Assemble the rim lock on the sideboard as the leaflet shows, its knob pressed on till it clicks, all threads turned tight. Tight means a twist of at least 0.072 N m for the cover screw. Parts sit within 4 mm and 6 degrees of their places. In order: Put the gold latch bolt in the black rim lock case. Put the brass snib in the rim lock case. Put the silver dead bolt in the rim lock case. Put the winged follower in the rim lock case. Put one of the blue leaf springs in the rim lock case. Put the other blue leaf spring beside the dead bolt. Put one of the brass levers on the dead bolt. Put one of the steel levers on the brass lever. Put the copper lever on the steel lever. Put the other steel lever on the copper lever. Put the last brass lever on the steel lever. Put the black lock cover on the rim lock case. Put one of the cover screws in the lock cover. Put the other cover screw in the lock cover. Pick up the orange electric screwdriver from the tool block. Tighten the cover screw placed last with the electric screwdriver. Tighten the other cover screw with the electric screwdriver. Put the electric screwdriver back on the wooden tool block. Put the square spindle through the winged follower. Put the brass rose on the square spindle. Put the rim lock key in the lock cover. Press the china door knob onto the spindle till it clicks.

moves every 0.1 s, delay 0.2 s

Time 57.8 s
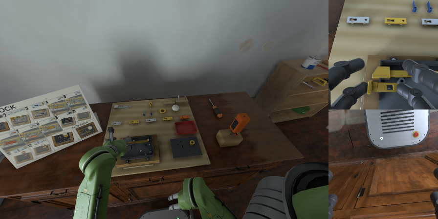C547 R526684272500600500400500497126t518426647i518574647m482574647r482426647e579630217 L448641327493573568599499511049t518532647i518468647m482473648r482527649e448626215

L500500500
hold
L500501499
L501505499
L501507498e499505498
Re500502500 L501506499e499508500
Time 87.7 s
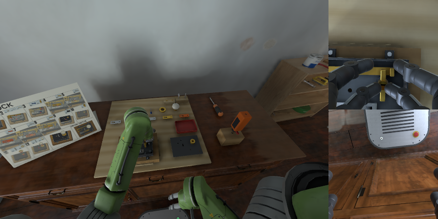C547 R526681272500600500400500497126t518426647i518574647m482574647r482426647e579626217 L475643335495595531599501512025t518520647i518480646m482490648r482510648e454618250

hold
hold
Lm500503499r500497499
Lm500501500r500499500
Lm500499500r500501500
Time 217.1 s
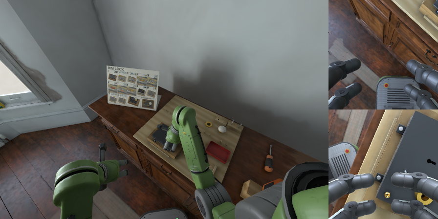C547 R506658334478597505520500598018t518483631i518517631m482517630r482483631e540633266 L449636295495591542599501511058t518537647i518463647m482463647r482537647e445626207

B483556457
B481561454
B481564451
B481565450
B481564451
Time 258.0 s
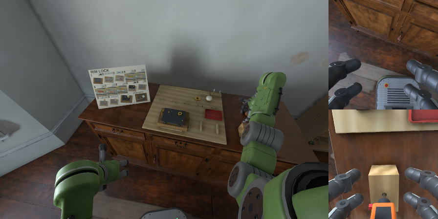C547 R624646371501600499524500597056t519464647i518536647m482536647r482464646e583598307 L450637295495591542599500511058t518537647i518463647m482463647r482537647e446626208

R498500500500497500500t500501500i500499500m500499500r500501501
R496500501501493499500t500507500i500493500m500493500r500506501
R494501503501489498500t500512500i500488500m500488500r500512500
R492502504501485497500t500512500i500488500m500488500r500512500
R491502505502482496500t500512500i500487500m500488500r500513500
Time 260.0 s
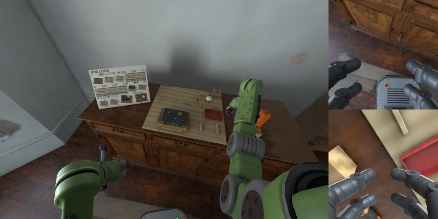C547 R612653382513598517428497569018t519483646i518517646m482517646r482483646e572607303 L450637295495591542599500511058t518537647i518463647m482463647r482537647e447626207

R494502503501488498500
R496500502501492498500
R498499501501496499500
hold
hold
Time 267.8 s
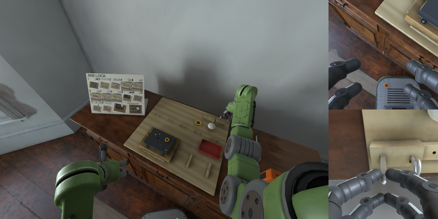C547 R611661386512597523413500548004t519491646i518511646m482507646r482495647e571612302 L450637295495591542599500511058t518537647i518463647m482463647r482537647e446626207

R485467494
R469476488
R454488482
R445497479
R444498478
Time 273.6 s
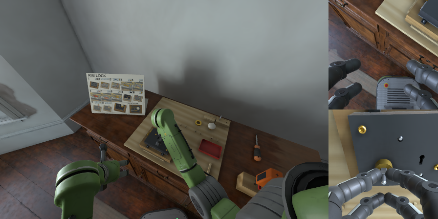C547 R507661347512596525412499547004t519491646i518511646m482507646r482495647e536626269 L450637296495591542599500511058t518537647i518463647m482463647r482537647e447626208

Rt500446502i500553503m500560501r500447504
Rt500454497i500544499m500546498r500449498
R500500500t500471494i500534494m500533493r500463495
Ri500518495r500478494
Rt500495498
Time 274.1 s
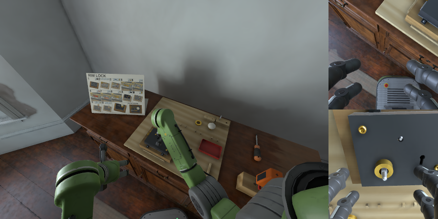C547 R507661347512596525412499547087t519447652i518549653m482551653r482456654e536626269 L450637296495591542599500511058t518537647i518463647m482463647r482537647e447626208

Rt500497499
Rt500497499
R501498499t500504500i500498500m500497500r500502500
R501491499t500513500i500492500m500492500r500508500
R502484501500501501500i500489500m500488500r500511500
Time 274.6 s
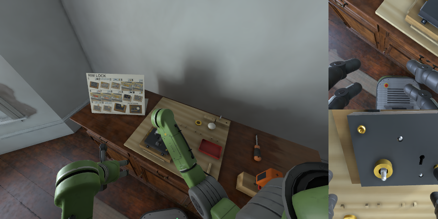C547 R507661348512596525412499547126t519426647i518573647m482574647r482426647e536626269 L450637296495591542599500511058t518537647i518463647m482463647r482537647e447626208

R510482507499506502500t500509499i500489499m500489499r500510499
R521485515498511502500t500506499i500490499m500489499r500510499
R529491521497515503500t500505500i500489500m500489500r500511500
R533497524497517504500t500504500i500488500m500487500r500512500
R535501526497518504500t500506500i500488499m500487497r500512500
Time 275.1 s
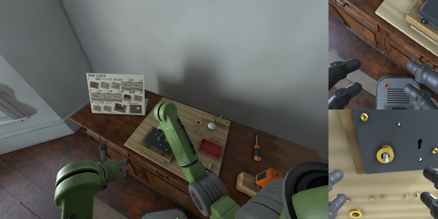C547 R511654351512597523416497554101t519442646i518558647m482558646r482441647e536622273 L450637296495591542599500511058t518537647i518463647m482463647r482537647e447626208

R536503526497518504500t500507500i500488494m500488492r500512495
R536506525498518504500t500508500i500487488m500487486r500512489
R535509524498518504500t500508498i500487486m500488488r500513485
R534513524498518504500t500509494i500495492m500496493r500509489
R535515525498518504500t500509491i500497495m500497497r500503494
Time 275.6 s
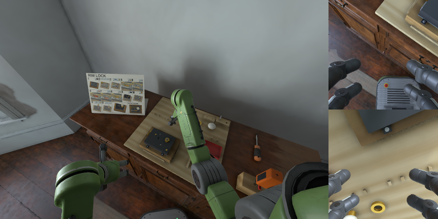C547 R528655363510599514437496578071t519452646i518538640m482537638r482461642e539620284 L450637295495591542599500511058t518537647i518463647m482463647r482537647e447626208

R535518525498517504500t500510488i500498498r500502498e514497525
R535520525498518504500t500510494i500499499r500503499
R535521525498518504500t500503502i500495498m500495498r500507498
R535520524498518504500t500497501i500499500m500499500r500500501
R532519523499516504500t500501495m500501500r500498501
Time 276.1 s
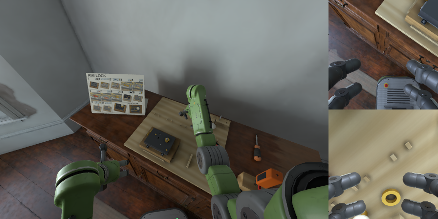C547 R544663375507600506462497592048t519466635i518530631m482530631r482470630e546619298 L450637295495591542599500511058t518537647i518463647m482463647r482537647e447626208

R528518520499514503500t500503494m500502501
R519517513500510502500t500501498i500497499m500498499r500502499
R510515506501506501500t500499500i500501500m500501500r500499500
R503510501t500500499i500499500m500498500r500501500
R500503500501500500500t500503498i500496499m500496499r500504499
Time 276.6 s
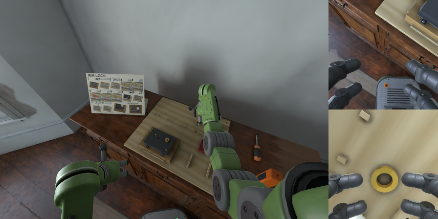C547 R561674387501600499492501600043t519469631i518528630m482529630r482472630e553615310 L450637295495591542599500511058t518537647i518463647m482463647r482537647e447626207

R499499499t500504498i500494498m500494498r500506498
Rt500501500i500502501m500503501r500498501
R499500499r500495501
R499504499r500495501
R499509498i500502500
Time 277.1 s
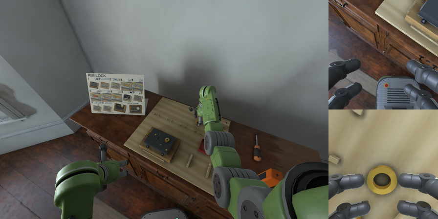C547 R562677388500600500493500600037t519472630i518525629m482525629r482475629e554616311 L450637295495591542599500511058t518537647i518463647m482463647r482537647e447626207

R500513498
R500513498
R500512498
R499509499
R500506499
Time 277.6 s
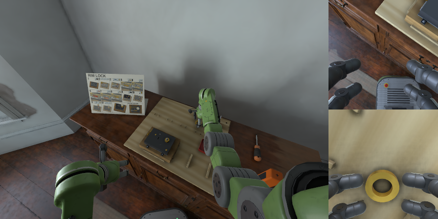C547 R562682388500600500493500600043t519471631i518529631m482530631r482471630e554617311 L450637295495591542599500511058t518537647i518463647m482463647r482537647e447626207

R500501499
hold
hold
hold
hold
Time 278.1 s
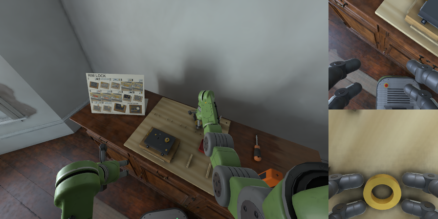C547 R562685388500600500493500600043t519471631i518529631m482530631r482470630e554618311 L450637295495591542599500511058t518537647i518463647m482463647r482537647e447626207

hold
hold
R499499498
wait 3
Rt500506500i500495500m500495500r500505500
hold
Rt500505500i500495500m500495500r500505500
Ri500495500m500495500r500505500
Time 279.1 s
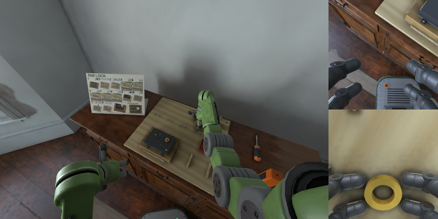C547 R562685387500600500493500600037t519474631i518527630m482528631r482473630e554618310 L450637295495591542599500511058t518537647i518463647m482463647r482537647e447626207

R500499499t500501500i500496500m500495500r500504500
Rt500502500r500503500
Rt500498500m500499500r500501500
Rt500500499i500497499m500497498r500503499
Rt500502498i500494497m500494497r500506497
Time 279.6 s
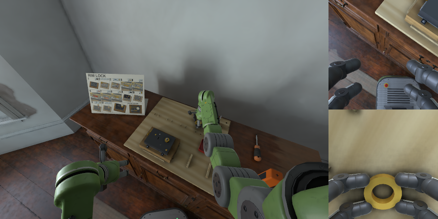C547 R562685388500600500493500600028t519478631i518521630m482521631r482478630e554618310 L450637295495591542599500511058t518537647i518463647m482463647r482537647e447626207

Ri500495498r500505498
hold
hold
R500493499r500506497
R500486499i500495498
R498475498
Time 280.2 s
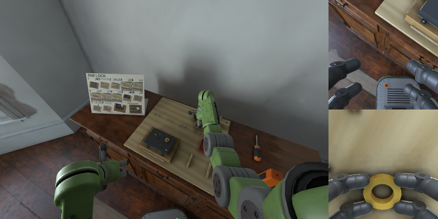C547 R562685387500600500493500600026t519478630i518520630m482520630r482479630e554618310 L450637295495591542599500511058t518537647i518463647m482463647r482537647e447626207

R494468494
R482468485m500495498r500507497
R469473475t500503499i500493497m500494498
R459479468m500494497r500508496
R455482466
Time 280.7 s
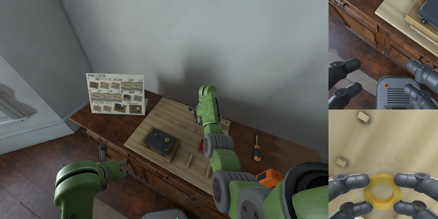C547 R560674386500600501493499600026t519478629i518520630m482520630r482479630e552617308 L450637295495591542599500511058t518537647i518463647m482463647r482537647e447626207

R454486465r500507497e482503474
R454487465t500502499i500494497e483500475
R454488465m500495498
R454489465
R454492465e486498476
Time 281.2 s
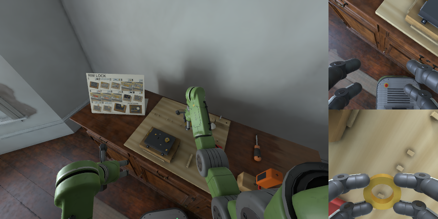C547 R537664369500600501493499600026t519478630i518520630m482519630r482479630e544621294 L450637295495591542599500511058t518537647i518463647m482463647r482537647e447626208

R454494464e487496477
R456495465e489495478
R459496468e490495481
R470502476
R481508484
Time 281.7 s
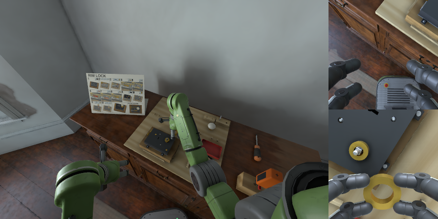C547 R514660352501600501493499600026t519478630i518520630m482519630r482479630e537621281 L450637295495591542599500511058t518537647i518463647m482463647r482537647e447626208

R491513493
R497513498
R501508499
R501502499
hold
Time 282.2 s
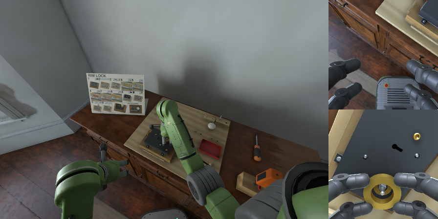C547 R504664345500600500493500600026t519478630i518520630m482519630r482479630e535623277 L450637295495591542599500511058t518537647i518463647m482463647r482537647e447626208

hold
R501502499
R502504499
R502505499501501500500
R502503499
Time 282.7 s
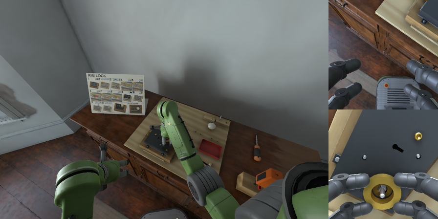C547 R504665345500600500493500600026t519478630i518520630m482519630r482479630e535624277 L450637296495591542599500511058t518537647i518463647m482463647r482537647e447626208

R501502499500500500500
hold
R500501499
hold
R500500499
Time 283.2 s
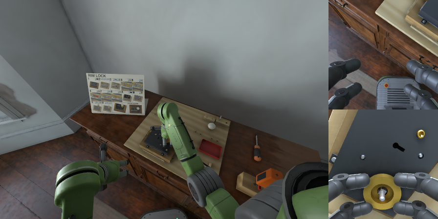C547 R505667345500600501494500600026t519478630i518520630m482519630r482479630e535625277 L450637295495591542599500511058t518537647i518463647m482463647r482537647e447626208

R500501499
R500504499
R501505499
R501503499
hold
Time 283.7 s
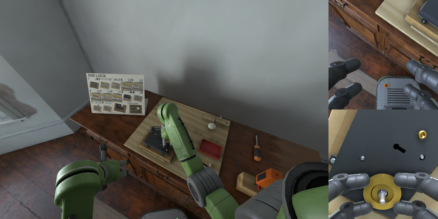C547 R505668345500600500494500600026t519478630i518520630m482519630r482479630e535626277 L450637295495591542599500511058t518537647i518463647m482463647r482537647e447626208

hold
Rt500501500i500496499m500496499r500505498
Ri500499499m500499499r500502499
Rt500499500i500501500m500501500r500499500
Rt500498500
Rt500497500i500502500m500502500r500497500
Rt500497500i500503500m500503500r500497500
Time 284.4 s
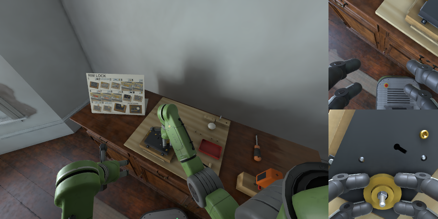C547 R505669345500600501494499600027t519477630i518520630m482520630r482478630e536626276 L450637295495591542599500511058t518537647i518463647m482463647r482537647e447626208

Rt500496500i500506500m500506500r500495500
hold
hold
Rt500500501m500502501
hold
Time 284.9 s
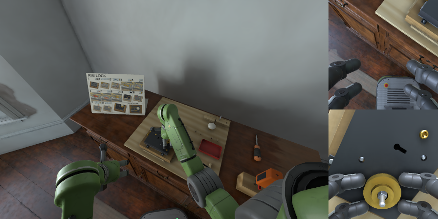C547 R505669345500600501494499600037t519472630i518526630m482525630r482474630e536626276 L450637295495591542599500511058t518537647i518463647m482463647r482537647e447626208

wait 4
R500498499
R500495499
R501491499
R501488499
R500491499
hold
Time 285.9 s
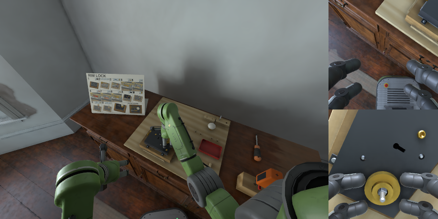C547 R505667345500600501494499600039t519472631i518527630m482527631r482473630e535625277 L450637295495591542599500511058t518537647i518463647m482463647r482537647e447626208

hold
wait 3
R501500500
hold
R501499499
R501499499
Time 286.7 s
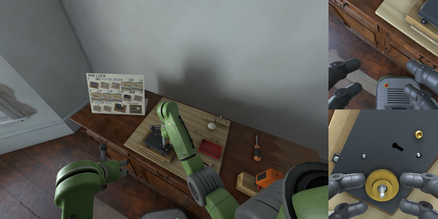C547 R505665345500600500494500600039t519472631i518527630m482527631r482473630e535624277 L450637295495591542599500511058t518537647i518463647m482463647r482537647e447626208

hold
R501498499t500504500i500498500m500497500r500503500
R501491499t500506500i500492500m500491500r500508500
R502482499i500490500m500495500r500510500
R507476502500498499500i500496500m500495500r500505500
R515476507501495499500t500502500i500496500m500496500r500504500e503478503
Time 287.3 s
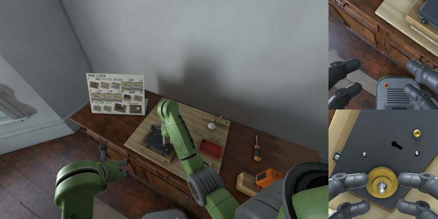C547 R505663345500600501494499600030t519477631i518523630m482522631r482477630e535624277 L450637295495591542599500511058t518537647i518463647m482463647r482537647e447626208

R530484515501491498500e508480504
R542494521502488497500t500503500e511487506
R549499524502486496500t500500499
R550500525502485496500t500502498i500496498m500495498r500504498
R550500525502485496500t500502500i500500501m500499500r500501500
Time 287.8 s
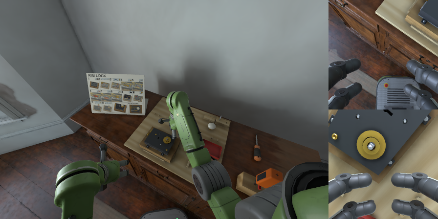C547 R516655351503600503482498598021t519480631i518517630m482518631r482483630e538615279 L450637296495591542599500511058t518537647i518463647m482463647r482537647e447626208

R549501524503485496500t500502500i500498500m500498499r500502500
R549501524503485496500t500501501i500502501m500502501r500498501
R549502524503484496500
R550502525503485496500
R550503525503485496500
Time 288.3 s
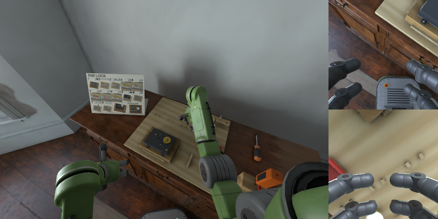C547 R542656364507599507457497590017t519482630i518516630m482515630r482485630e544614285 L450637295495591542599500511058t518537647i518463647m482463647r482537647e447626208

R550503525503485496500
R549503524503485496500
R549503524503485496500
R549503524503485496500
R549503525504485496500
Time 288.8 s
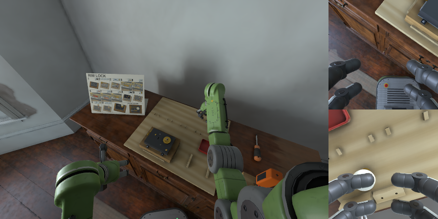C547 R570658378511598514432497573019t519483630i518517630m482517631r482483630e553612294 L450637295495591542599500511058t518537647i518463647m482463647r482537647e447626208

R548503524504485496500
R545503522503486497500
R539503520503487497500
R527507514503491498500
R515510508502495498500
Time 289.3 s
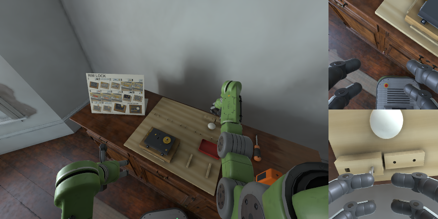C547 R595660391512597520415499553019t519483630i518517630m482517631r482483630e564609304 L450637295495591542599500511058t518537647i518463647m482463647r482537647e447626207

R505507502
hold
hold
R499499499
hold
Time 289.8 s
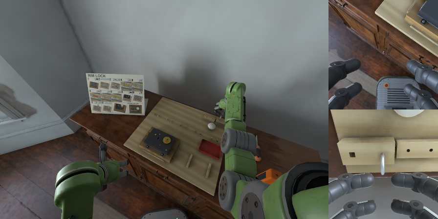C547 R601663394512597523412500547019t519483630i518517630m482517631r482483630e568608307 L450637295495591542599500511058t518537647i518463647m482463647r482537647e447626207

R500504498e500499499
R499509497
R499511497
R499510498
R499510498
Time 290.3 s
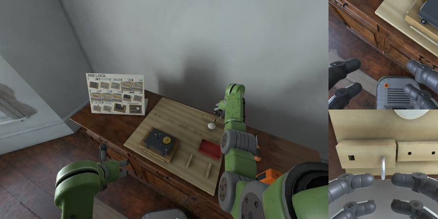C547 R601666394512597523412500547019t519483630i518517630m482517631r482483630e568608306 L450637295495591542599500511058t518537647i518463647m482463647r482537647e447626207

R499509498
R499505499
hold
hold
hold
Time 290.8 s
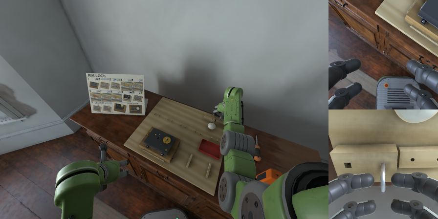C547 R601670393512597523412500547019t519483630i518517630m482517631r482483630e568610306 L450637295495591542599500511058t518537647i518463647m482463647r482537647e447626207

hold
hold
R499498498
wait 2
R499499499
hold
Rt500503500i500497500m500497500r500503500
Rt500506500i500495500m500495500r500505500
Rm500495500
Rt500504500i500495500m500495500r500505500
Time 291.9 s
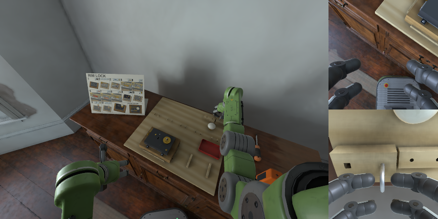C547 R600670393512597523412500547017t519483630i518517630m482516631r482483630e567610306 L450637295495591542599500511058t518537647i518463647m482463647r482537647e447626207

Rt500503500i500495500m500495500r500505500
Rt500503500i500495500m500495500r500505500
Rt500503500i500495500m500495500r500505500
Rt500504500i500495500m500495500r500505500
Rt500504500
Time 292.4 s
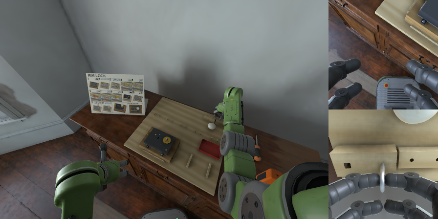C547 R600670393512597523412500547002t519491631i518508631m482508631r482492631e567610306 L450637295495591542599500511058t518537647i518463647m482463647r482537647e447626207

Rt500501499i500498498m500497498r500502498
Rt500502497i500494495m500495496r500505496
Rt500503497i500493495m500493495r500506496
Rt500504497i500492496r500507496
hold
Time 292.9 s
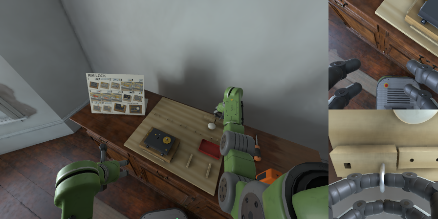C547 R600670393512597523412500547000t519492631i518507631m482506631r482494630e567610306 L450637295495591542599500511058t518537647i518463647m482463647r482537647e447626207

hold
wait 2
R499493499
R499486499
R500482499
R500482498
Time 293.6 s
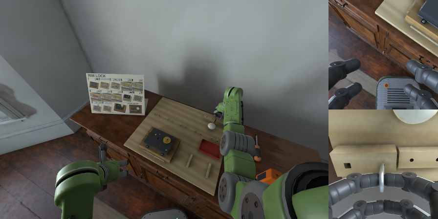C547 R600670393512597523412500547000t519491631i518507631m482506630r482494630e567610306 L450637295495591542599500511058t518537647i518463647m482463647r482537647e447626207

R499479498
R498475498
R493468497
R484465493
R468475487
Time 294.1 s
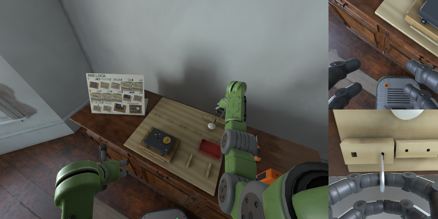C547 R600660393513596523412500547000t519491631i518507631m482506630r482494630e567607306 L450637295495591542599500511058t518537647i518463647m482463647r482537647e447626207

R454489481e477506481
R445498478e474509477
R444499477
R444500477499500501500
R445500477
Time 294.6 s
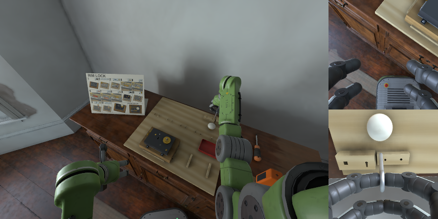C547 R583650387513596524412500547000t519491631i518507631m482506630r482494630e559607298 L450637295495591542599500511058t518537647i518463647m482463647r482537647e446626207

R445501477
R445501478
R445500478
R444500477499499501500
R444501477e484500485
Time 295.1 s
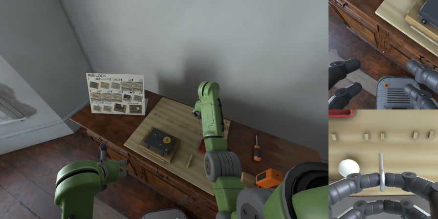C547 R555650376512596523412500547000t519491631i518507631m482506630r482494630e548612287 L450637295495591542599500511058t518537647i518463647m482463647r482537647e447626208

R445500477
R446500477
R446500477
R446500478
R446500478
